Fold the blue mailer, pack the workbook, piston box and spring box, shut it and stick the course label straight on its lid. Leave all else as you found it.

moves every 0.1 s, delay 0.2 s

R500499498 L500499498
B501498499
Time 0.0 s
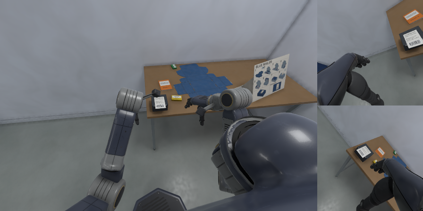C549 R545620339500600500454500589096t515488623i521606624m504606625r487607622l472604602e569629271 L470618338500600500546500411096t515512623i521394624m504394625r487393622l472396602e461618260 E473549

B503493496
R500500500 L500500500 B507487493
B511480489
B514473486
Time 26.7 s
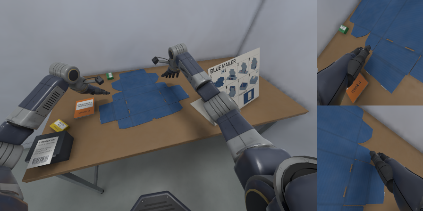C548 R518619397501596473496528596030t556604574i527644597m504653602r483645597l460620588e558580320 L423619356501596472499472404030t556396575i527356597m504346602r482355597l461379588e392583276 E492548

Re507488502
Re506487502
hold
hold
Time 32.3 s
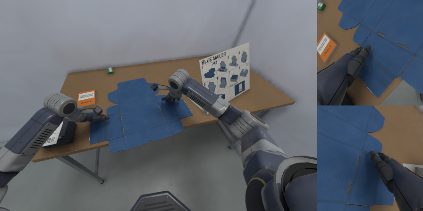C548 R519632357502593464497536593031t556604574i527644596m505655600r483645597l460621588e583595308 L426632324500593463499463407031t556396575i527356597m503345600r482355597l461380588e386596254 E492548

R510498473496499500500e511505490 L506498487497500500500m502503503
R510498473496500500500m499497503e510506489 L505498487496500500500m502503504
R509499479496500500500 L504499489m502502503
R505500489m499497503 L502500495498500500500m501503504
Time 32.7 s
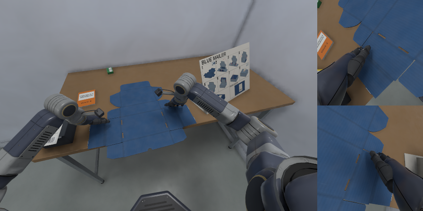C548 R524631344502591459496541591030t556604574i527644596m505654601r483645597l460621588e588597303 L429631318499591459500459409031t556396575i527356597m504345600r482355597l461380588e386596253 E492548

L501500498m501503503
Rm499497504 L501500499
Rl500499500
R500500499 Lm501505505
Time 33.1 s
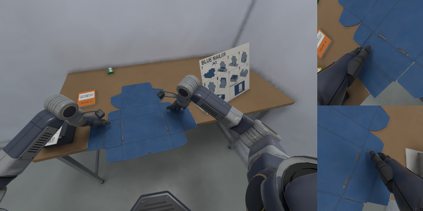C548 R525631343502591458496542591030t556604574i527644596m504654600r483645597l460621588e589598301 L429631317499591459500459409031t556396575i527356597m504345599r482355597l461380588e386596253 E492548

R499493499m500496505 L500492500m501505506
R498481498500500500500l499504495 L499480502499501499500m501505506
R491482496504498502500m500499502 L495481509503505498500m500501502
R481496491510494504500m500502498 L490494517507511497500m500498498
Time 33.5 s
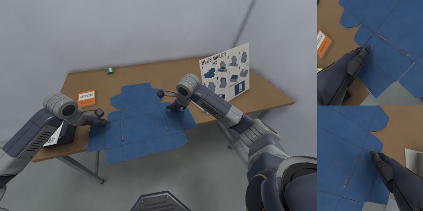C548 R524627342502591458496542591029t556604574i527644596m504651605r483645597l461619590e589596303 L429627318500591458499458409029t556396575i527356597m505349605r482355597l461380588e386594255 E492548

R475507488514492504500 L486504523509514496500m499497497e498501494
R474512487514491504500e500513491 L485507525510514495500
R473513486514491505500m501500500e500513490 L485508526510514495500
R473513486515492505500m501500500 L485509526510514496500
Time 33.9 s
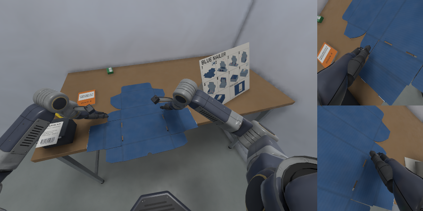C548 R514629339500597476483524596029t556604574i527644596m504651605r482645597l460621588e588600300 L423627328498595470479470407030t556396575i527356597m504347602r482355597l461379588e385594253 E492548

R474513486515491505500l500502497 L485509525511514496500
R474513487514491505500m500500499 L485508525511515496500
R473513487514491505500m500500499 L485509525510515496500
R473513486515491505500m500500499e498513487 L485509526510514495500
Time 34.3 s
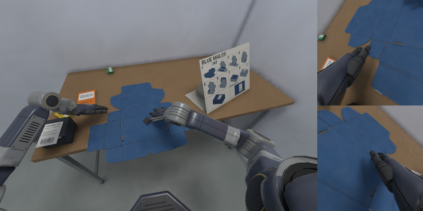C548 R500635333494600500468498595028t556604574i527644596m505649608r482645597l461620588e587607295 L416632342500599487454488412030t556396575i527356597m504346602r482355597l461379588e387597253 E492548

R474514486515492506500m500505494e498512487 L485509526511514495500
R475514487514492506500 L485509525511515496500
R475513487514491505500 L485509525510515496500
R474513487515491505500 L485508525510514496500
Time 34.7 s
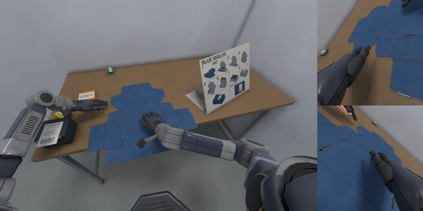C548 R488641328484597521457474586028t556604574i527644596m505649607r482645597l461620588e586613289 L409636354507600501435505424030t556396575i527356597m504346602r482355597l461379588e390598259 E492548

R478515489513493505500 L489513519508511497500
R483517491511494504500 L495519511505506499500
R490518495508496503500e498505493 L499515505503503500500
R496518498505499502500e500503495 L501506501
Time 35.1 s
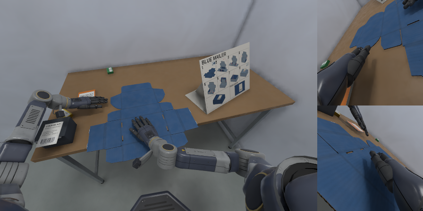C548 R479648324475590536450456575028t556604574i527644596m505650606r483645597l461620588e584618283 L405643362512599509426515435030t556396575i527356597m504346602r482355597l461379588e394597268 E492548

R500513499e500502496
R501505499500500501500m500503496e501501498
R501502500m500502497 L500500499
Rm500502497l499502497
